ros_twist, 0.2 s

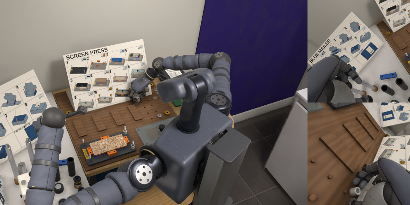R 549 -294 28, 14 -4 -99, 25 97 0, 26, tips 14 26 124, 24 68 125, 6 67 125, -10 40 66, -22 39 60. L 400 310 321, -1 0 -100, -97 25 0, 14, tips 15 -27 124, 15 -67 125, 6 -43 74, -10 -40 66, -21 -39 60. Base. Camera -383 739 1311, 46 -57 -68, -73 -67 7

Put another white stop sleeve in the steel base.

right_twist: {linear: {x: 0.000, y: 0.000, z: 0.000}, angular: {x: 0.00, y: 0.00, z: 0.00}}
right_gripper: {position: 0.018}
right_thumb: {thumb_x: 0.004, thumb_y: 0.021, thumb_z: 0.000}
right_index: {index_x: 0.000, index_y: -0.020, index_z: 0.000}
right_middle: {middle_x: 0.000, middle_y: -0.020, middle_z: 0.000}
right_ring: {ring_x: 0.000, ring_y: 0.000, ring_z: 0.000}
right_little: {little_x: 0.000, little_y: 0.000, little_z: 0.000}
left_twist: {linear: {x: 0.000, y: 0.000, z: 0.000}, angular: {x: 0.00, y: 0.00, z: 0.00}}
left_gripper: {position: 0.014}
left_thumb: {thumb_x: 0.000, thumb_y: 0.000, thumb_z: 0.000}
left_index: {index_x: 0.000, index_y: 0.000, index_z: 0.000}
left_middle: {middle_x: 0.000, middle_y: 0.000, middle_z: 0.000}
left_ring: {ring_x: 0.000, ring_y: 0.000, ring_z: 0.000}
left_little: {little_x: 0.000, little_y: 0.000, little_z: 0.000}
cmd_vel: {linear: {x: 0.000, y: 0.000}, angular: {z: 0.00}}
